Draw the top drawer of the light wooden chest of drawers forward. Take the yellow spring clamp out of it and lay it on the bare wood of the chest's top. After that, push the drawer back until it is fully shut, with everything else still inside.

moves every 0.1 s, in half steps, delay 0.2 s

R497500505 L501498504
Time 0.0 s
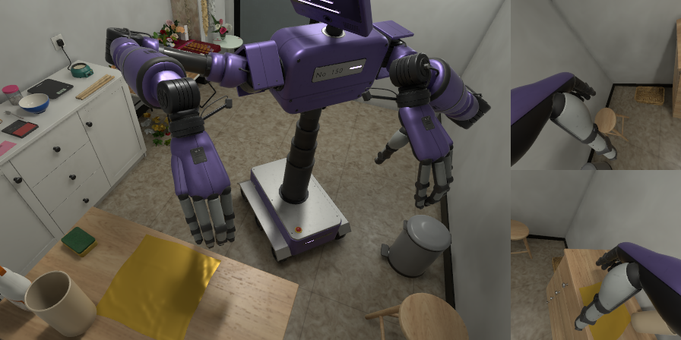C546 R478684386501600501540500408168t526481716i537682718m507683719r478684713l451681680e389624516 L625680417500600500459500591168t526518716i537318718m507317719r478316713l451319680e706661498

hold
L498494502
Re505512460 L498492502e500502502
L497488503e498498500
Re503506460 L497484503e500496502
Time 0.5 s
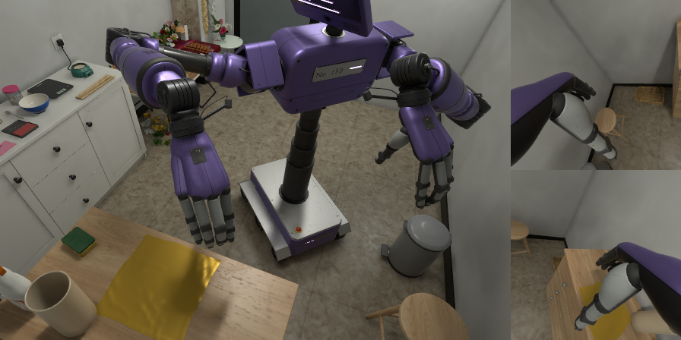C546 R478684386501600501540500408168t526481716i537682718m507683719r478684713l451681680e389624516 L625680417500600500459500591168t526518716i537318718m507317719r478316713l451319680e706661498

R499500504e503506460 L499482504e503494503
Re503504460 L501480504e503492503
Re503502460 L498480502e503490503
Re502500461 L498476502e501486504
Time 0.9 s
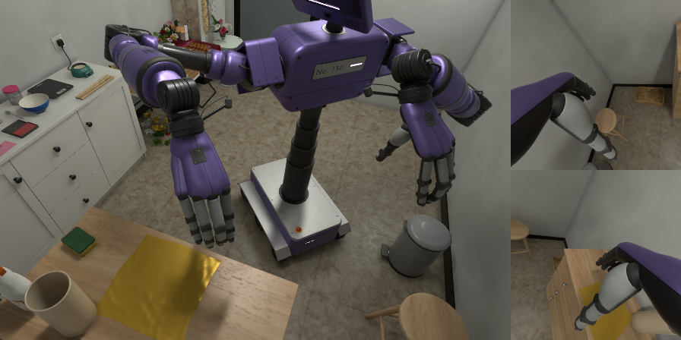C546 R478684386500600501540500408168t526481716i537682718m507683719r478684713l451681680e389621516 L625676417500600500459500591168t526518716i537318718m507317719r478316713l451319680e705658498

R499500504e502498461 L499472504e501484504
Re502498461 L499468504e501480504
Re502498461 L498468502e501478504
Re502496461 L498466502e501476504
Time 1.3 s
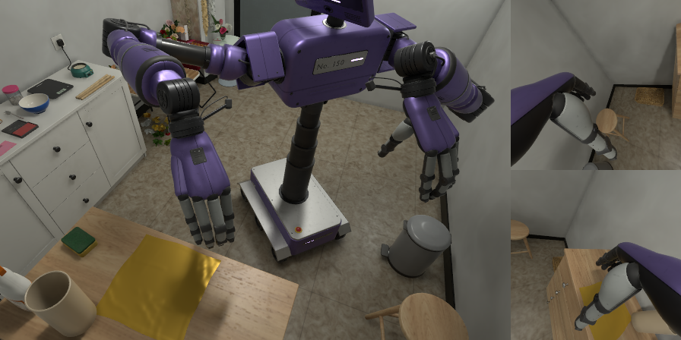C546 R478684386500600501540501408168t526481716i537682718m507683719r478684713l451681680e389617516 L625671417500600500459500591168t526518716i537318718m507317719r478316713l451319680e705654499

Re502494461 L499464504e501476504
Re502494461 L499462504e501474504
Re502492461 L498460502e499472504
Re502492461 L498458502e499470504
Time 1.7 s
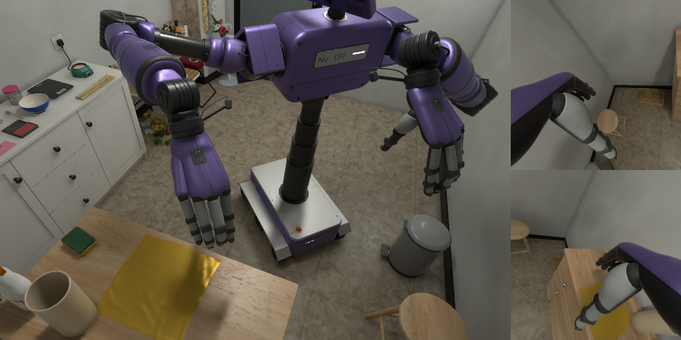C546 R478684386500600501540501408168t526481716i537682718m507683719r478684713l451681680e388610516 L625664417500600500459500591168t526518716i537318718m507317719r478316713l451319680e704647500

Re501494459 L498456502e498468502
Re501496459 L498454502e498468502
Re501496459 L498452502e498468502
Re501498459 L499452504e500466502
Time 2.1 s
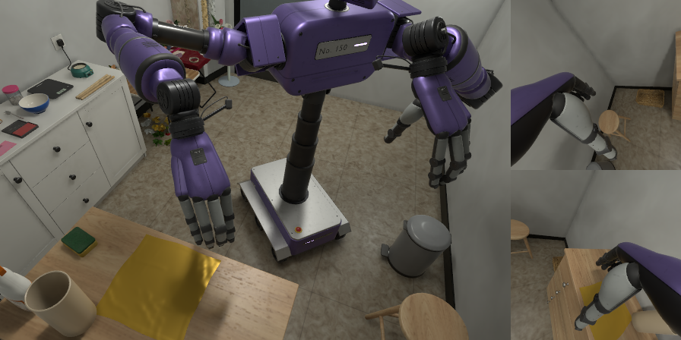C546 R478684386501600501540501408168t526481716i537682718m507683719r478684713l451681680e388603516 L625655417500600500459500591168t526518716i537318718m507317719r478316713l451319680e704639500

Re501500459 L499454504e500468502
Re501502459 L498460502e500472502
Re501504459 L498464502e500474502
Re501506459 L498464502e500474502
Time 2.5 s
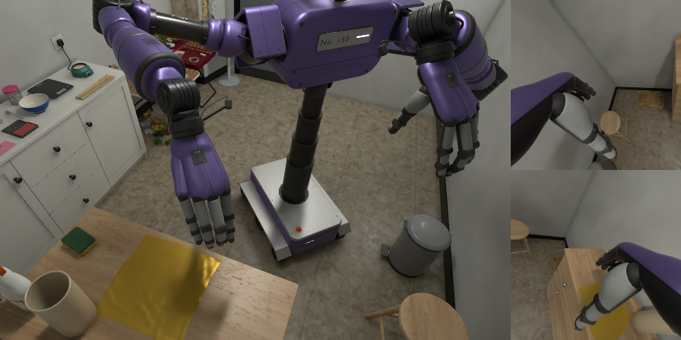C546 R478684386501600501540501408168t526481716i537682718m507683719r478684713l451681680e388595515 L625645417500600500459500591168t526518716i537318718m507317719r478316713l451319680e703631500

Re501508459 L497466505e502474502
Re501510459 L497468505e502476502
Re501512459 L499468504e502478502
Re499514459 L498468502e502478502
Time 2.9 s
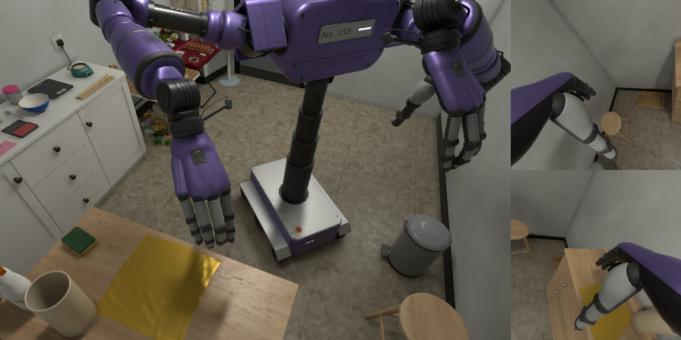C546 R478684386501600501540501408168t526481716i537682718m507683719r478684713l451681680e388589514 L625638417500600500459500591168t526518716i537318718m507317719r478316713l451319680e702623501

Re501510457 L498466502e500474502
Re501506457 L498460502e500470502
Re501506457 L499456504e500466502
Re501506459 L499456504e502464502
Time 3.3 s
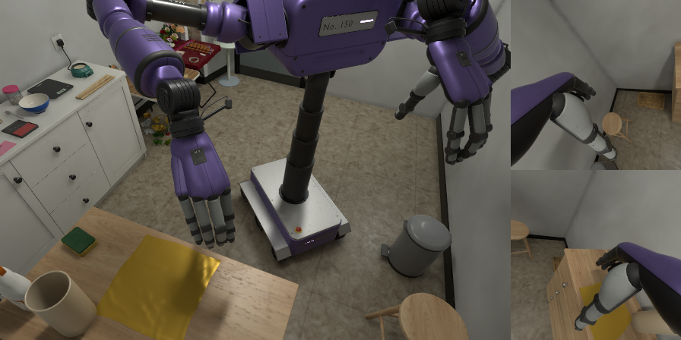C546 R478684386501600501540500408168t526481716i537682718m507683719r478684713l451681680e388583513 L625631417500600500459500591168t526518716i537318718m507317719r478316713l451319680e702617501

Re501510459 L497460505e502468502
Re501512459 L499460504e500466502
R498496502e501510459 L498458502e502464502
Re503508458 L498456502e502464502
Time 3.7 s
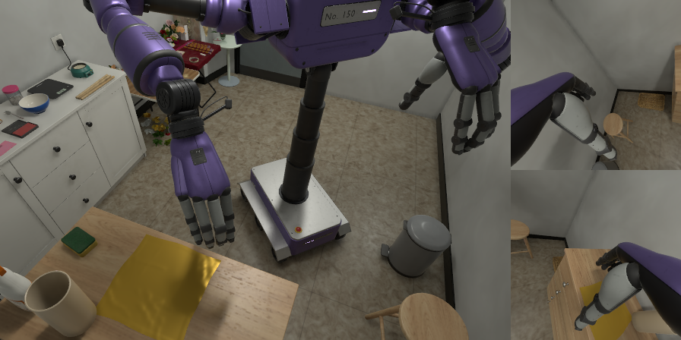C546 R478684386501600501540501408168t526481716i537682718m507683719r478684713l451681680e388577511 L625623417500600500459500591168t526518716i537318718m507317719r478316713l451319680e702608501

Re503512460 L499458504e500468502
Re502518463 L497462505e500470502
Re502518463 L497464503e502470502
Re502518463 L498466502e502472502
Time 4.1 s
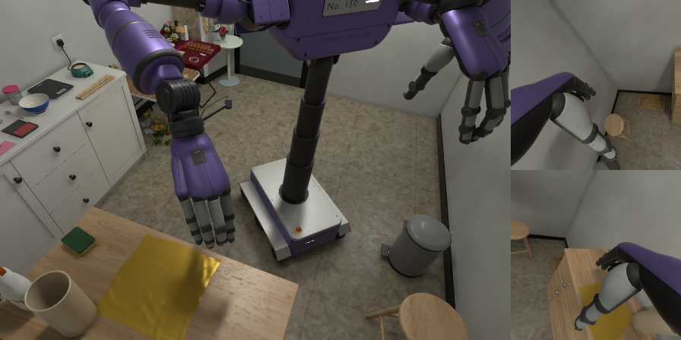C546 R478684386501600501540501408168t526481716i537682718m507683719r478684713l451681680e388570508 L625614417500600500459500591168t526518716i537318718m507317719r478316713l451319680e702600501

R499498504e502520463 L499468504e502474502
Re502520465 L499470504e504476501
R498496502e502522465 L499472504e502478502
R499498504e503528467 L498476502e502484502
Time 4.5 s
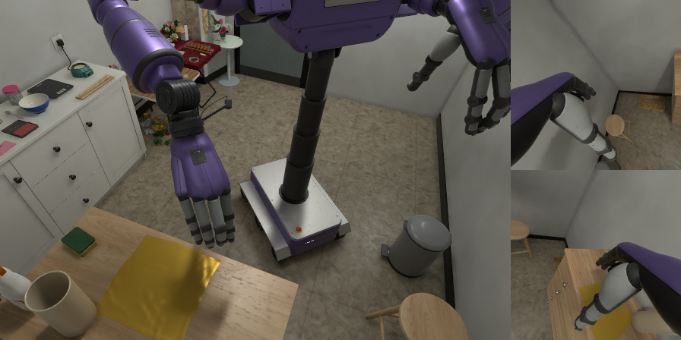C546 R478684386501600501540500408168t526481716i537682718m507683719r478684713l451681680e388566506 L625607417500600500459500591168t526518716i537318718m507317719r478316713l451319680e702593501

Re503530469 L497476503e502484502
L499482504e500488500
L498482502e500490500
L499486504e500494500
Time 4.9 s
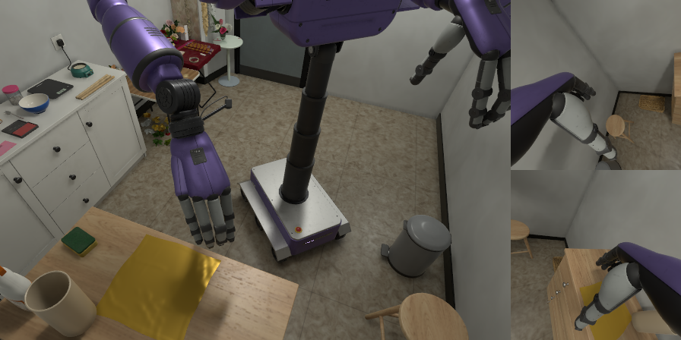C546 R478684386501600501540501408168t526481716i537682718m507683719r478684713l451681680e388562505 L625603417500600500459500591168t526518716i537318718m507317719r478316713l451319680e702587502

L499490504e504496501
R498496502e505536474 L498492502e502498502
Re504538472 Le502504502
hold
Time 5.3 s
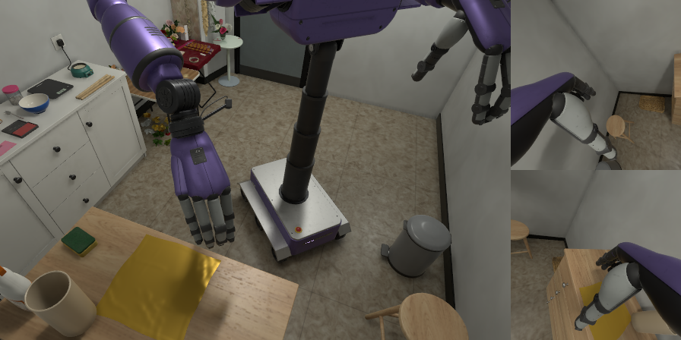C546 R478684386501600501540500408168t526481716i537682718m507683719r478684713l451681680e388561504 L625600417500600500459500591168t526518716i537318718m507317719r478316713l451319680e702585502

hold
hold
hold
R509506502503504495500t500503501i500497501m500497500r500497500l500498501 L505508515498502502500e526504508
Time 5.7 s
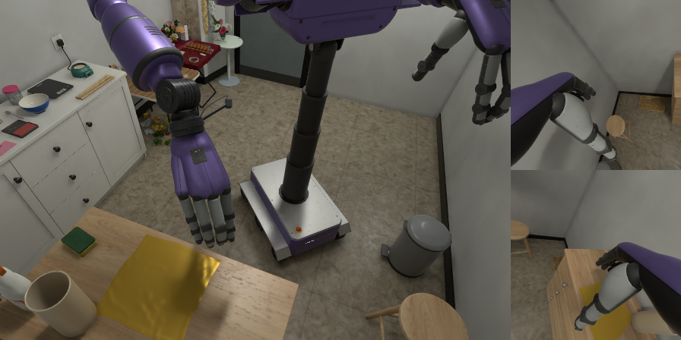C546 R478684386501600501540500408168t526481716i537682718m507683719r478684713l451681680e388561504 L625600417500600500459500591168t526518716i537318718m507317719r478316713l451319680e702585502

R524514505508510488500t500511501i500489501m500488500r500488500l500492504 L515522530499504504500e558500520
R543522507513516483500t500512501i500488501m500488500r500488500l500492504 L528536543499504506500e585500532
R555526506516520480500t500512500i500490499m500488500r500488500 L538544551500506510500e597504542
R561532507518522478500t500512500i500490500m500488500r500488500 L539548555500506510500e608502552
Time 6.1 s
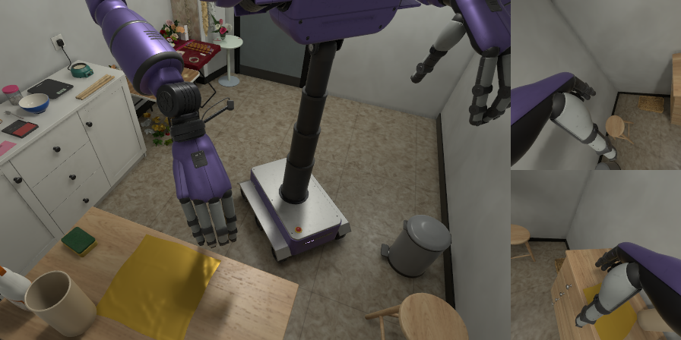C546 R482686386507600505536502407157t526490718i537673720m507674719r478675713l451675683e388563503 L627604420499600499461501592168t526518716i537318718m507317719r478316713l451319680e708584503

R561532505517522476500t500512500i500488500m500488500r500488500l500498501 L539548555501508512500e607494558
R557534510517522476500t500513500i500488500m500488500r500488500 L537552557505508511500e602490561
R557530510517522476500t500512500i500489500m500488500r500488500l500498501 L538550559505506511500
R559528505515524474500t500511500i500488500m500488500r500488500l501497501 L539548557504506509500e578538558
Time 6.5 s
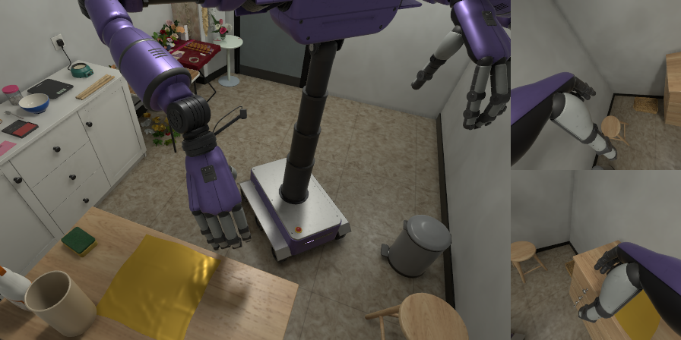C546 R496693388525595518521512403127t526506718i537658720m507659719r478659713l451671685e390574496 L635615431492600495466502594168t526518716i537318718m507317719r478316713l451319680e729582514

R559534507517524476500t500510500i500488500m500488500r500488500l501497502 L539554557504506509500
R557534508515524476500t500509500i500488500m500488500r500488500l500494503 L539552555504508509500
R555532508515524476500t500509500i500488500m500488500r500488500l500488505 L535554558504508509500
R554534511515524476500t500509500i500488500m500488500r500488500l500490504 L537552555504506509500
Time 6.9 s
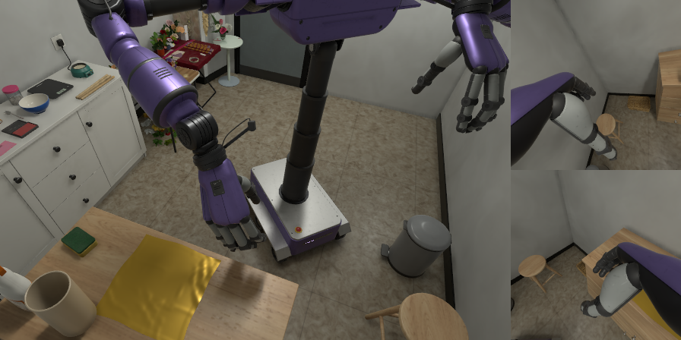C546 R511700389546585525507525403096t526520718i537642719m507643719r478643713l452668686e392585491 L642626442485599495470500596168t526519716i537318718m507317719r478316713l451319680e747587527

R551536509517524476500t500509500i500488500m500488500r500488500l501491502 L536548553502506510500
R547538508517524476500t500509500i500495500m500490500r500495500l500488500 L528540543502504508500
R544538507515524474500t500509500i500495500m500495500r500495500l500489500 L519530531503504505500
R541540507515526476500t500502500i500499500m499500500l500490500 L508514517e513508520
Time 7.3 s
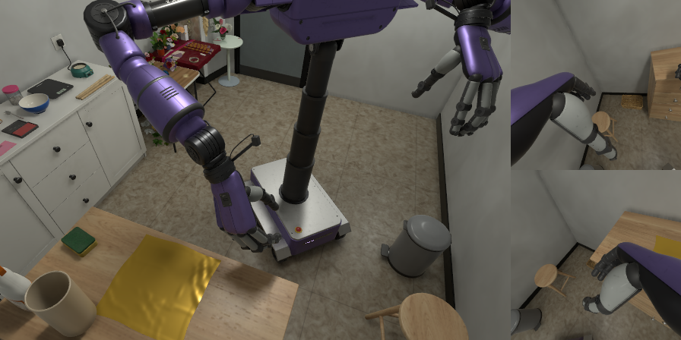C546 R524707390565571527496538408068t526532718i537626720m507626719r478627713l452653692e395595487 L650637453478597495476500597168t526519716i537318718m507317719r478316713l451319680e760600542

R539540508515526476500t500505499i500493499m500497499r500497500l500486500 Le500498502
R537542508515526476500t500501500i500498500m500499500l500498500
R532542507513526477500t500503500l500495500
R526544508513528477500t500499500i500501500l500494500
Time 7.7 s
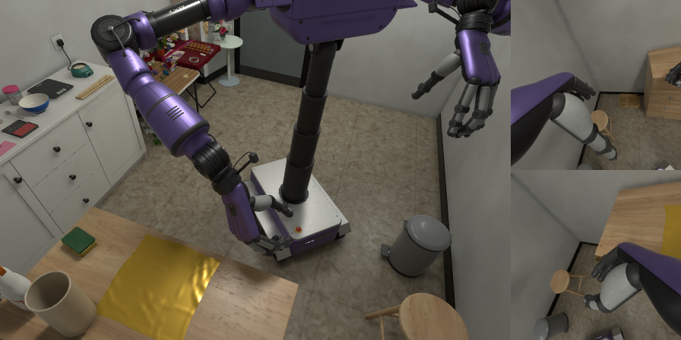C546 R535714391582553522489552415057t526539717i537621719m507622719r478623713l452635691e398605486 L652640456476597496477498597168t526519716i537318718m507317719r478316713l451319680e765603549

R525544509515528476500t501511498i500494499m500497499l500489500
R516546509515528476500t500502500i501500500m500499500l500499500 L497498505
R514546509513526477500t500505500i500498500m500498500l500497500
R508544510514526479500t499496501i500503500m500502500
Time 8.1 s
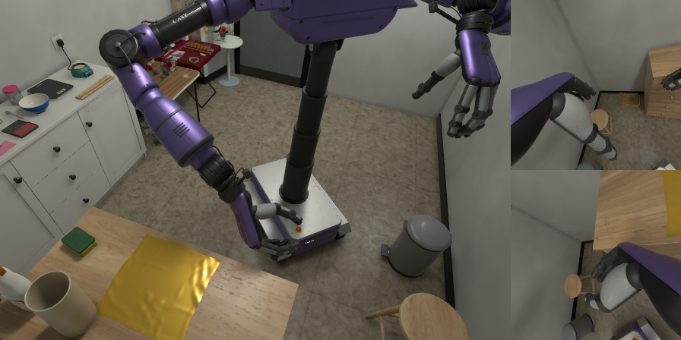C546 R542723391593534510485564425049t527545716i537619719m507621719r478623713l452628691e400615486 L652640456476597497477498597168t526519716i537318718m507317719r478316713l451319680e764602548

R507544511516528478500i500502500
R502542510515528476500e527560500
R496544509513528477500e527560502
R487544507514528479500e525564513
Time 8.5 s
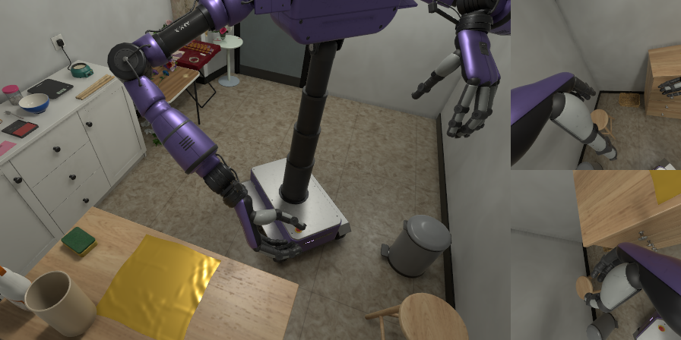C546 R545731392598516494484575435053t526542717i537621719m507622719r478623713l452627691e402625488 L652640456476597497477498597168t526519716i537318718m507317719r478316713l451319680e764602548

R484548510514528479500
R483542508514530479500
R482540510516530478500
R482536510516530478500
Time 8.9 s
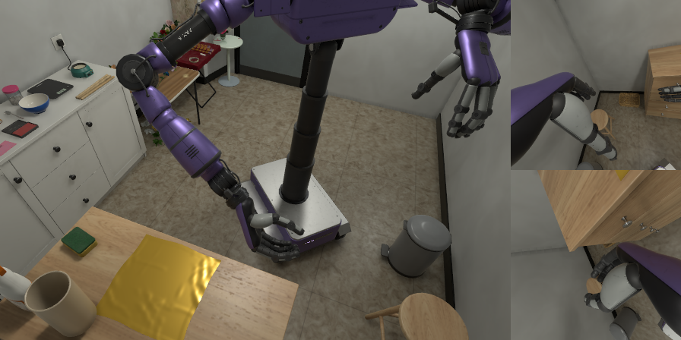C546 R544739392597500474486583446054t526542717i537622719m507622719r478623713l452627691e405635492 L652640456476597497477497597168t526519716i537318718m507317719r478316713l451319680e764602548

R482536512516528478500
R483530514514528479500
R480526513513528477500
R483524514515528476500
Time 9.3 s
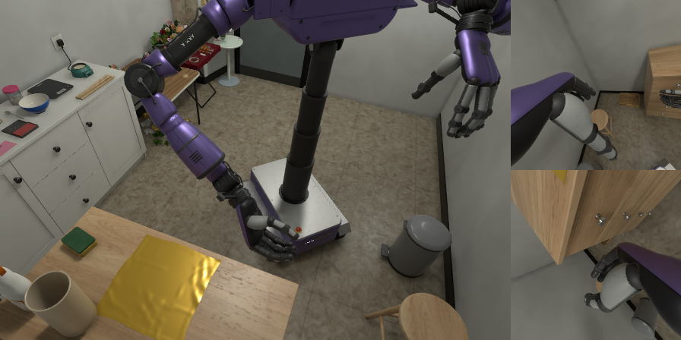C546 R540746393588488454491591459054t526542717i537622719m507622719r478623713l452627691e407645498 L652640456476597497477497597168t526519716i537318718m507317719r478316713l451319680e764602548

R483522514515528476500
R481518515516528478500 L498498502
R480516513515528476500
R480514513513528477500
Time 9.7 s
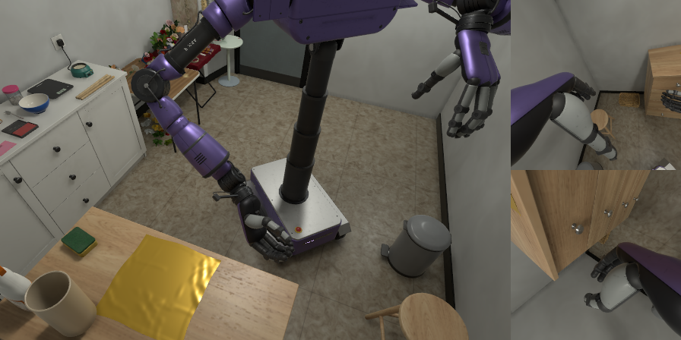C546 R536751394573479435500595470054t526542717i537622719m507622719r478623713l452627691e410653505 L652640456476597497477497597168t526519716i537318718m507317719r478316713l451319680e764602548

R482514512513528477500
R482514510513528477500
R482512510513528475500
R480512511513528475500
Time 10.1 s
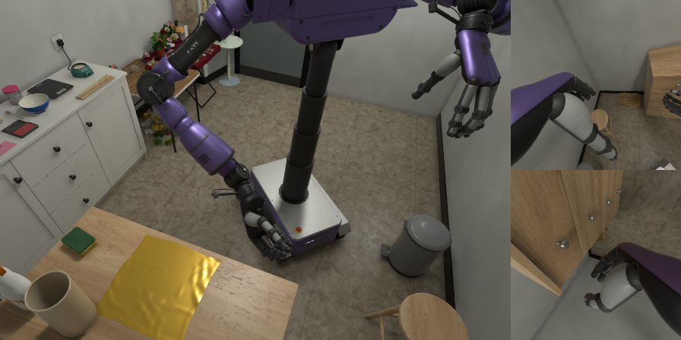C546 R530754395553476419512597479054t526542717i537622719m507622719r478623713l452627691e412659512 L652640456476597497477497597168t526519716i537318718m507317719r478316713l451319680e764602548

R479510509513526475500
R479512507513526475500
R479512507513528475500
R479510505513528475500
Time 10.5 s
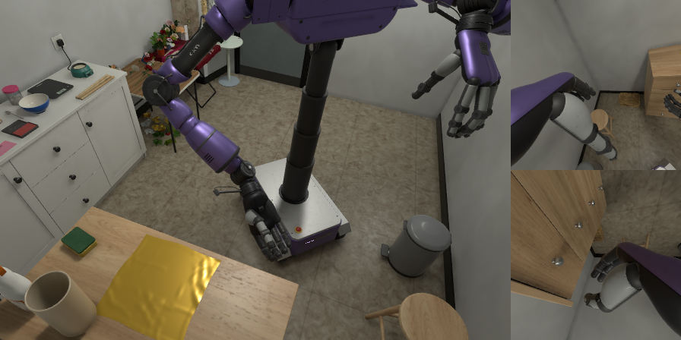C546 R524757396531478408526595486054t526542717i537622719m507622719r478623713l452627691e414665518 L652640456476597497477497597168t526519716i537318718m507317719r478316713l451319680e764602548

R479510505511526475500
R478510503511526475500e528528504
R478510501511528475500
R477510499511528475500
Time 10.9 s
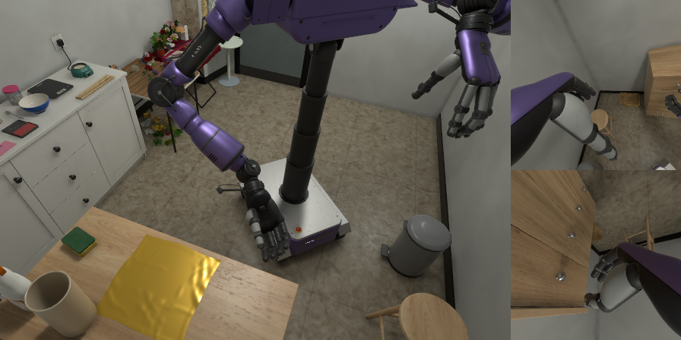C546 R518760396508483402542590488054t526542717i537622719m507622719r478623713l452627691e417669523 L652640456476597497477497597168t526519716i537318718m507317719r478316713l451319680e764602548

R477510497511528475500
R474508493511526475500
R474508485511526475500
R474508473511526475500
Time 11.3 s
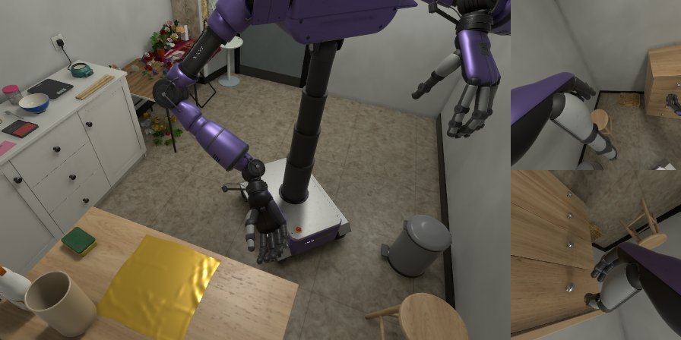C546 R512763395484493402555582485054t526542717i537622719m507622719r478623713l452627691e420674527 L652640456476597497477497597168t526519716i537318718m507317719r478316713l451319680e764602548

R473506463509526477500
R477502460506520482500
R482498463504512489500
R489496478503504493500
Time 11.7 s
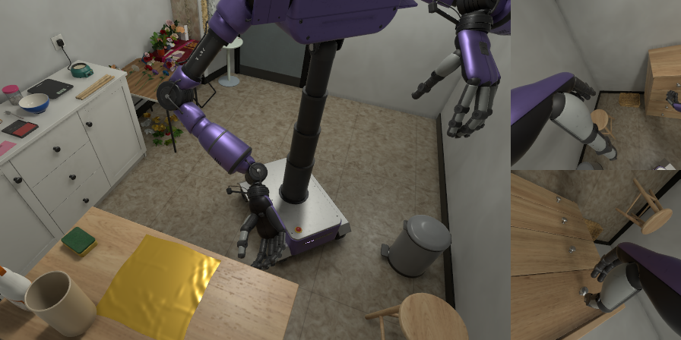C546 R505766389465504406565573479054t526542717i537622719m507622719r478623713l452627691e424677528 L652640456476597497477498597168t526519716i537318718m507317719r478316713l451319680e764602548

R496496493502500498500
R499500504
hold
hold
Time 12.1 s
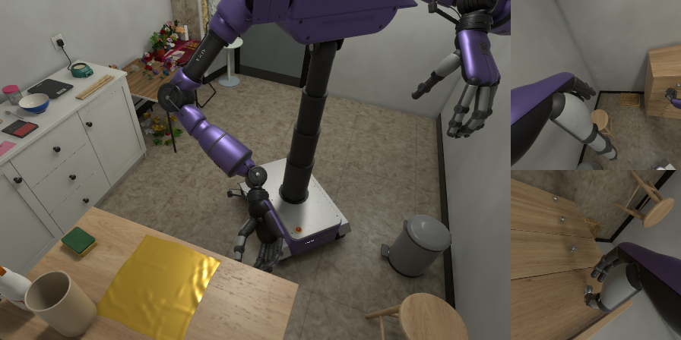C546 R503766384462508408567571478054t526542717i537622719m507622719r478623713l452627691e425677525 L652640456476597497477498597168t526519716i537318718m507317719r478316713l451319680e764602548

hold
R499498504 L497496505
R497498505
L497496505
R498498502
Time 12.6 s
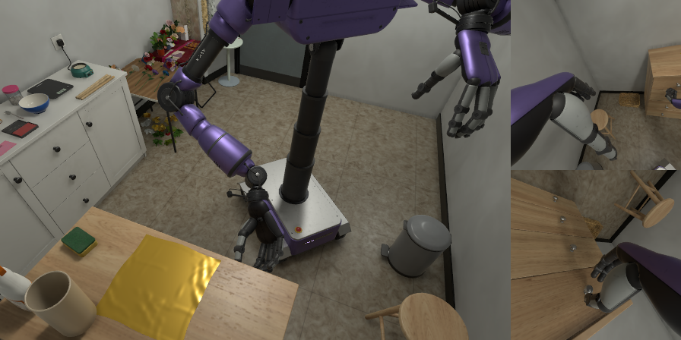C546 R503766384462507408567571478054t526542717i537622719m507622719r478623713l452627691e425677525 L652640456476597497477497597168t526519716i537318718m507317719r478316713l451319680e764602548

L497498503
hold
R497500497t500504500i500496500m500496500r500496500l500496500
R492502483
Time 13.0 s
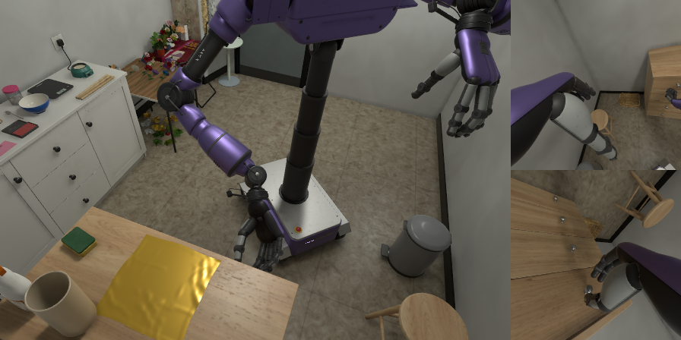C546 R502765385462507408567571478054t526542717i537622719m507622719r478623713l452627691e425677525 L651640456476597497477498597168t526519716i537318718m507317719r478316713l451319680e764602548

R487504470t500501500i500501500m500501500
R484504463t500507499i500498500m500499500
R484502465t500501500i500499500
R485498470t500506499i500497500m500498500
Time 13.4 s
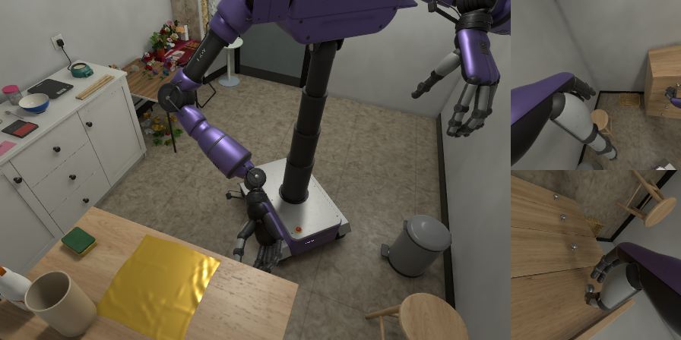C546 R501766381462507408567571477048t526545717i537619719m507620719r478619713l452623691e426678524 L651640456476597497477498597168t526519716i537318718m507317719r478316713l451319680e764602548

R489498480t500497501i500500501
R496498491
Ri500501500
hold
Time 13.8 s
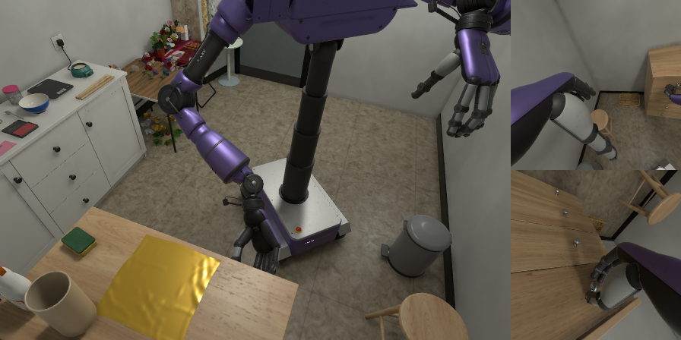C546 R499767374462507408567571477043t527549717i537617719m507619719r478619713l452623691e427677520 L651640456476597497477498597168t526519716i537318718m507317719r478316713l451319680e764602548

Rt499506501i500490500m500493501r500492500l500491500
Rt500510501i500488500m500489501r500488500l500488500
Rt500512500i500487500m500488500r500488500l500487500
Rt500515499i500488500m500487500r500488500l500487500
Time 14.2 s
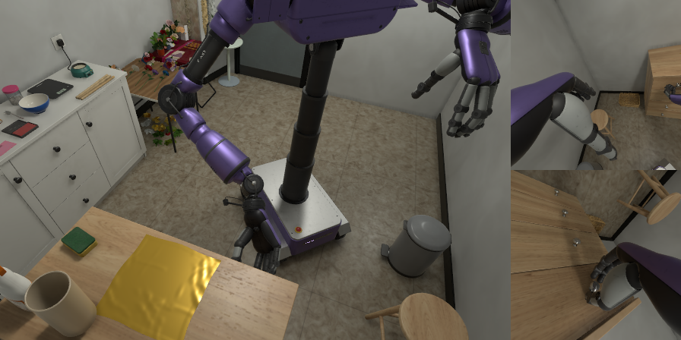C546 R499767374462507408567571477041t527549718i537616720m507617719r478617713l452620692e427677520 L651640456476597497477498597168t526519716i537318718m507317719r478316713l451319680e764602548

Rt500504499i500498500m500494500r500494500l500494500
Rt501516495i499494497m500499498r500497500
Rt502530490i499488494m501497496
Rt504540486i499482493m501493496
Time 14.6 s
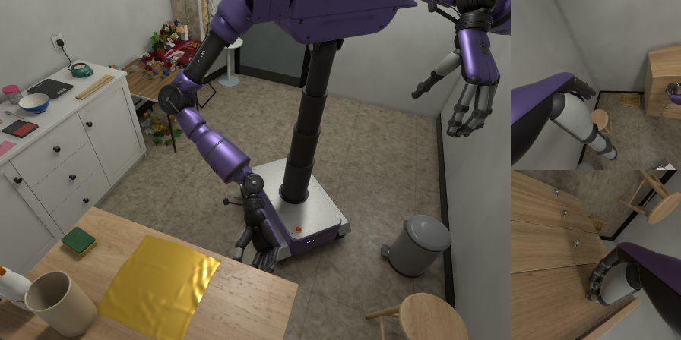C546 R499767375461507408567571477024t526553720i537604721m507604721r478601713l451604692e427678521 L651640456476597497477498597168t526519716i537318718m507317719r478316713l451319680e764602548

R502500500t504537487
R506502509t504537487i498481493m500490496r500498500l500499500
R511502520
R516502535r500499500
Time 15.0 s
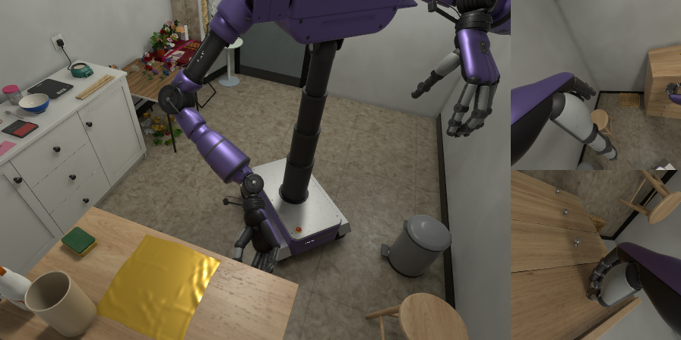C546 R498766374461506408566571476021t527557718i538604719m507606719r478601713l451604692e427677521 L651640457476597497477498597168t526519716i537318718m507317719r478316713l451319680e764602548

R524502554
R533502575
R538502590
R543504601
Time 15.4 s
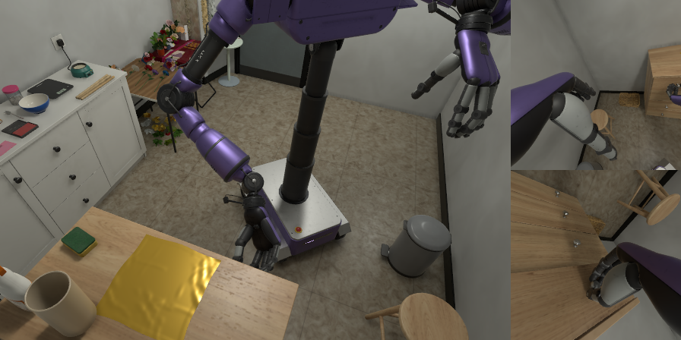C546 R499766378462507408567571478021t526557718i537604719m506606719r478599713l451603692e426677522 L651640456476597497477497597168t526519716i537318718m507317719r478316713l451319680e764602548

R546504607
R547504610e522526542
R547504612e524526544
R547504612e527528547
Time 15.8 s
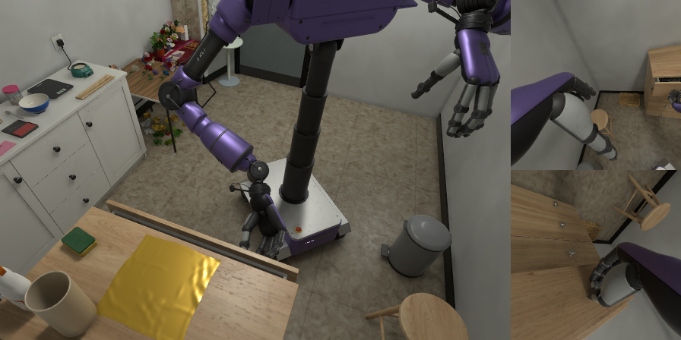C546 R506766395462508408567571478021t526557718i537604719m506606719r478599713l451603692e425679532 L651640456476597497477497597168t526519716i537318718m507317719r478316713l451319680e764602548

R547504612e529528549
R547504612e532528550
R547504612e534526550
R547504612e534526550
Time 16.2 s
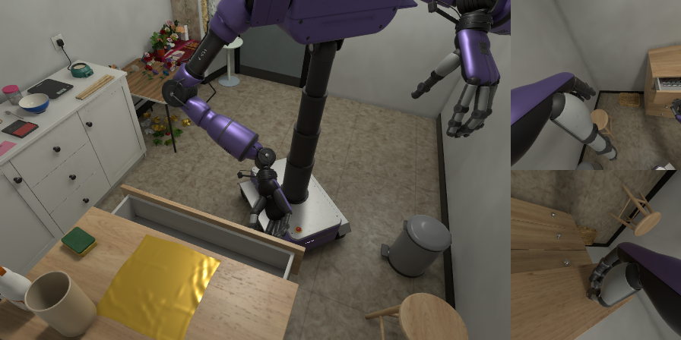C546 R514766415462508408567571478021t526557718i537604719m506606719r478599713l451603692e426681542 L651640456476597497477497597168t526519716i537318718m507317719r478316713l451319680e764602548

R547504612e536524549
R547504608
R542504599
R537504584
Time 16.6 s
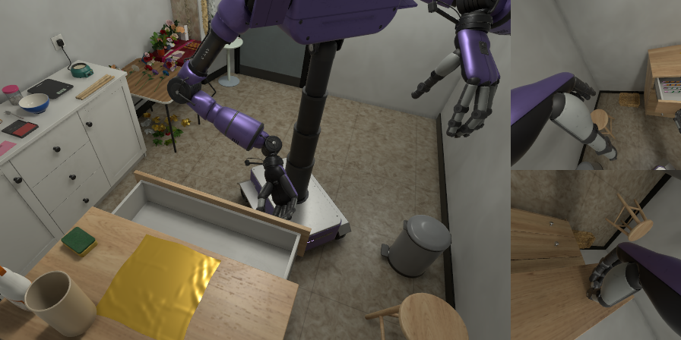C546 R521766435462507408567571478021t526557718i537604719m506606719r478599713l451603692e429683554 L651640456476597497477497597168t526519716i537318718m507317719r478316713l451319680e764602548

R529504567
R524504552
R519504539
hold
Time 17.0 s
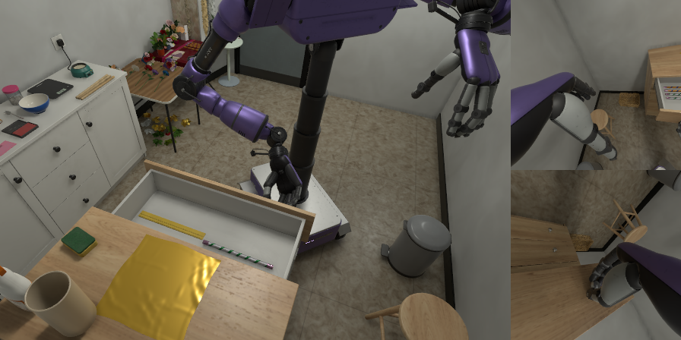C546 R527766451462507408567571477021t526557718i537604719m506606719r478599713l451603692e433685564 L651640456476597497477497597168t526519716i537318718m507317719r478316713l451319680e764602548

hold
hold
hold
hold
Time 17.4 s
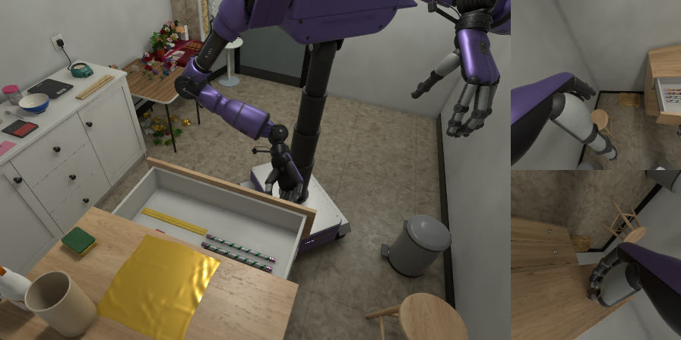C546 R529766454462507408567571477021t526557718i537603719m506605719r478599713l451603692e434685566 L651640456476597497477498597168t526519716i537318718m507317719r478316713l451319680e764602548

hold
hold
hold
hold
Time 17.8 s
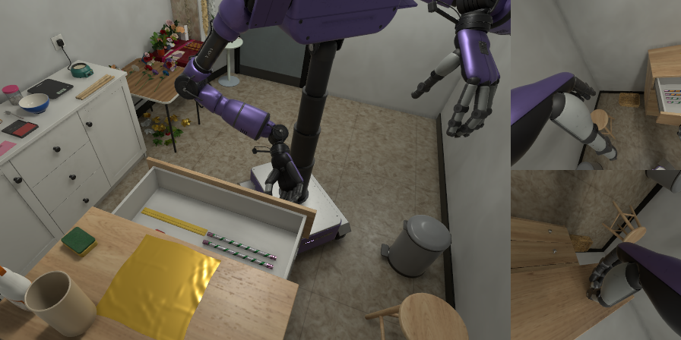C546 R529766454461507408567571477021t526557718i537603719m506605719r478599713l451603692e434685566 L651640456476597497477498597168t526519716i537318718m507317719r478316713l451319680e764602548

hold
hold
hold
hold
